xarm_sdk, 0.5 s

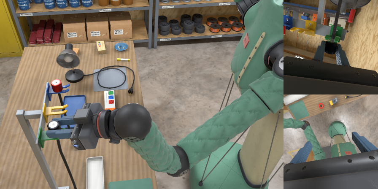R 540 66 1573, 0 0 -100, 0 -100 0, 110. L 858 533 1376, 95 -16 -27, 17 98 1, 29. Camera 656 984 1938, -3 -71 -71, -100 3 0
right.set_servo_cartesian([539.9, 66.2, 1573.1, 179.9, 0.1, 0.0])
right.set_gripper_position(850)
left.set_servo_cartesian([857.8, 533.2, 1375.8, 178.6, 74.5, 168.7])
left.set_gripper_position(222)

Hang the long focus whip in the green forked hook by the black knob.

right.set_servo_cartesian([539.6, 65.6, 1573.1, 179.9, 0.0, 0.0])
left.set_servo_cartesian([865.8, 533.8, 1364.9, 178.8, 74.4, 169.0])
left.set_gripper_position(147)
